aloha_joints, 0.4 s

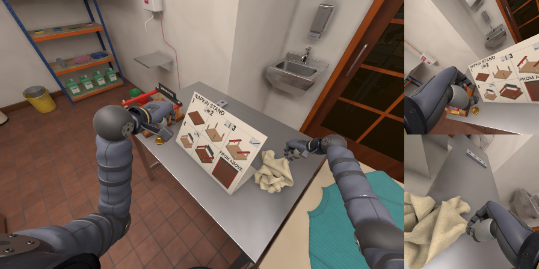R joints 45 22 -24 50 54 -60 -39, 689 -265 60, 0 -1 -100, 81 59 0, 0, tips 15 39 123, 16 54 125, 7 45 63, -10 43 56, -22 41 51. L joints 23 13 1 139 17 -102 7, 494 216 328, 36 -4 -93, -92 12 -36, 8, tips 15 -31 125, 15 -63 125, 7 -43 74, -10 -40 66, -21 -39 60. Torso joints 795. Base. Head 14 45. Camera 129 20 689, 69 17 -71, 24 -97 0
[0.401, 0.228, 0.010, 2.431, 0.304, -1.783, 0.122, 0.08, 0.015, -0.031, 0.125, 0.015, -0.063, 0.125, 0.007, -0.043, 0.074, -0.010, -0.040, 0.066, -0.021, -0.039, 0.060, 0.792, 0.383, -0.411, 0.879, 0.939, -1.049, -0.688, 0.00, 0.015, 0.039, 0.123, 0.016, 0.054, 0.125, 0.007, 0.045, 0.063, -0.010, 0.043, 0.056, -0.022, 0.041, 0.051, 0.795, 0.000, 0.000, 0.000, 0.244, 0.784]

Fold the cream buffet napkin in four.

[0.401, 0.228, 0.010, 2.431, 0.303, -1.782, 0.122, 0.08, 0.015, -0.030, 0.125, 0.015, -0.064, 0.126, 0.007, -0.043, 0.074, -0.010, -0.041, 0.066, -0.021, -0.039, 0.060, 0.773, 0.409, -0.406, 0.986, 0.892, -1.083, -0.550, 0.00, 0.016, 0.048, 0.121, 0.017, 0.047, 0.122, 0.006, 0.045, 0.063, -0.010, 0.043, 0.056, -0.022, 0.041, 0.052, 0.795, 0.000, 0.000, 0.000, 0.243, 0.784]
